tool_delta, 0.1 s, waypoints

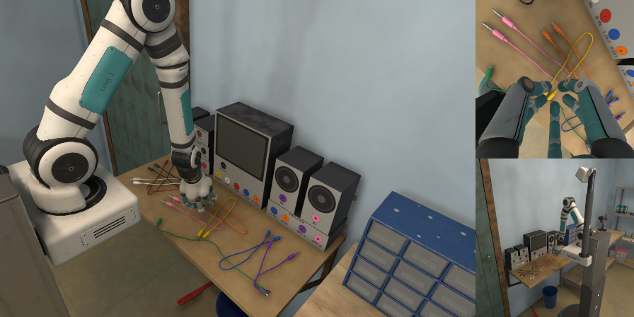R -78 726 815, 15 94 29, 72 10 -68, 28, tips 0 -22 147, 21 -7 146, 13 17 146, -13 18 146, -21 -7 146. Base. Camera 853, 4 55 83, 100 -7 0

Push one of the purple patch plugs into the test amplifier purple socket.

R483479515501496492501t500500500i500500500m500500500r500500500l500500500 B500500500
